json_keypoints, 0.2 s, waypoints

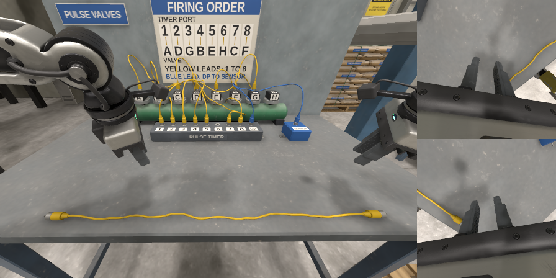R 404 -361 112, 33 1 -94, 82 -49 29, 26. L 401 155 112, 28 -2 -96, -87 -43 -24, 26. Base. Head 0 32. Camera 129 0 328, 84 0 -54, 0 -100 0
{"right": {"points": [364.4, -362.1, 224.8, 385.4, -349.9, 105.0, 423.4, -372.5, 118.3]}, "left": {"points": [368.2, 157.3, 227.3, 381.1, 144.9, 106.5, 421.4, 164.6, 117.6]}, "base": [0.0, 0.0, 0.000], "head": [0.001, 0.565]}

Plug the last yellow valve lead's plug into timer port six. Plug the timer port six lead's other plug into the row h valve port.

{"right": {"points": [355.1, -353.4, 227.8, 363.8, -352.5, 105.9, 405.0, -370.0, 117.5]}, "left": {"points": [358.1, 185.5, 229.4, 359.9, 187.3, 107.2, 402.6, 202.1, 116.8]}, "base": [-0.3, 0.0, 0.000]}
